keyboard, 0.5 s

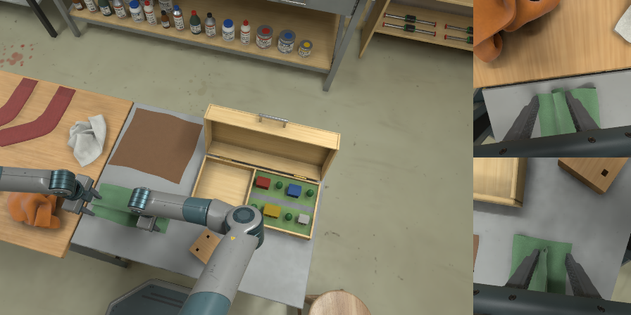R -287 1245 286, 0 100 0, -25 0 -97, 56. L -543 1246 346, 0 100 0, 25 0 97, 56. Base. Camera 1265, 0 92 40, 100 0 0

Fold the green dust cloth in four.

-
